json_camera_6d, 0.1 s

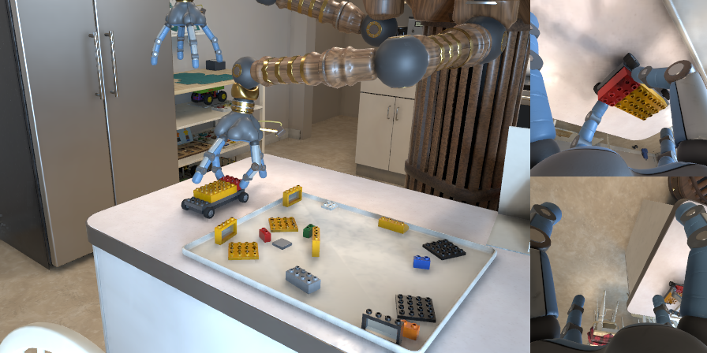R -258 -391 1649, -1 94 35, 37 33 -87, 195, tips 0 -110 179, 109 0 179, 0 109 179, -109 0 179. L -88 6 1332, -15 97 19, 77 24 -59, 60, tips 0 40 179, 132 0 169, -1 -40 178, -131 0 168. Base. Camera 1439, 1 -94 -35
{"right": {"position": [-0.258, -0.391, 1.649], "rotation": [0.931, -0.122, 0.345, 0.365, 0.326, -0.872], "gripper": 0.195, "thumb": [0.000, -0.110, 0.179], "index": [0.109, 0.000, 0.179], "middle": [0.000, 0.109, 0.179], "ring": [-0.109, 0.000, 0.179]}, "left": {"position": [-0.088, 0.006, 1.332], "rotation": [0.618, -0.052, 0.785, 0.771, 0.236, -0.591], "gripper": 0.060, "thumb": [0.000, 0.040, 0.179], "index": [0.132, 0.000, 0.169], "middle": [-0.001, -0.040, 0.178], "ring": [-0.131, 0.000, 0.168]}, "base": [0.000, 0.000, 0.000]}

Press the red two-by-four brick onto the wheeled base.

{"right": {"position": [-0.258, -0.391, 1.649], "rotation": [0.931, -0.122, 0.344, 0.365, 0.326, -0.872], "gripper": 0.195, "thumb": [0.000, -0.110, 0.179], "index": [0.109, 0.000, 0.179], "middle": [0.000, 0.109, 0.179], "ring": [-0.109, 0.000, 0.179]}, "left": {"position": [-0.088, 0.006, 1.332], "rotation": [0.618, -0.052, 0.785, 0.771, 0.237, -0.591], "gripper": 0.045, "thumb": [0.000, 0.036, 0.178], "index": [0.132, 0.000, 0.168], "middle": [0.000, -0.032, 0.176], "ring": [-0.131, 0.000, 0.168]}, "base": [0.000, 0.000, 0.000]}
